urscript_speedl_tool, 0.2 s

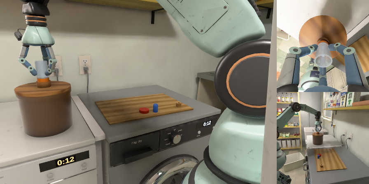R -333 114 608, -3 100 2, 77 1 64, 30, tips 0 -23 144, 20 13 144, -19 11 144. Base. Camera 328, 1 28 96, 100 -2 0

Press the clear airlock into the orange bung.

speedl(in_tool([0.001, 0.000, -0.039, 0.00, 0.00, 0.00]), a=5)
rq_move(227)
set_thumb([0.000, 0.000, 0.000])
set_index([0.000, 0.000, 0.000])
set_middle([0.000, 0.000, 0.000])
set_base([0.000, 0.000, 0.00])
